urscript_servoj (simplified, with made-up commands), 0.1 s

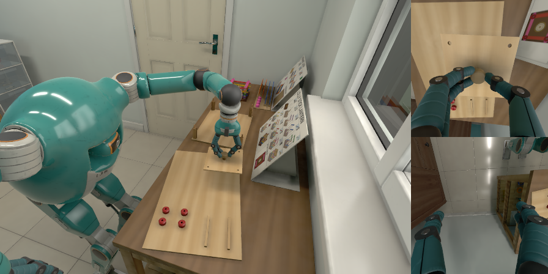R joints 116 122 -68 111 113 -104 -70, 365 -471 251, 0 0 -100, 0 100 0, 126, tips 0 -75 146, 12 74 147, -12 74 147. L joints 109 61 -61 96 -87 100 68, 546 161 139, 1 -1 -100, 99 14 1, 17, tips 0 17 145, 12 -16 146, -12 -18 146. Torso joints 345. Base. Camera 666 -491 666, -24 78 -57, 95 31 3
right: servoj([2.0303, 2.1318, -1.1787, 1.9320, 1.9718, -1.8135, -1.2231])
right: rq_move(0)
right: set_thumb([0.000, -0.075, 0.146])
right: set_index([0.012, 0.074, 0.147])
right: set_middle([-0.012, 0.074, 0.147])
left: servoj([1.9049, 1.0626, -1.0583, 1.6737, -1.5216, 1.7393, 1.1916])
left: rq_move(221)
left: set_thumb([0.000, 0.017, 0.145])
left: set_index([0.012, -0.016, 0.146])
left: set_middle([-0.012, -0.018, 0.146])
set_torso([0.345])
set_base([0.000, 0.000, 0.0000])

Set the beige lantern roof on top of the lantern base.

right: servoj([2.0302, 2.1315, -1.1783, 1.9325, 1.9709, -1.8143, -1.2225])
left: servoj([1.8642, 1.2056, -1.0188, 1.7379, -1.4854, 1.7468, 1.1055])
left: rq_move(250)
left: set_thumb([0.000, 0.005, 0.140])
left: set_index([0.012, -0.008, 0.143])
left: set_middle([-0.012, -0.007, 0.143])
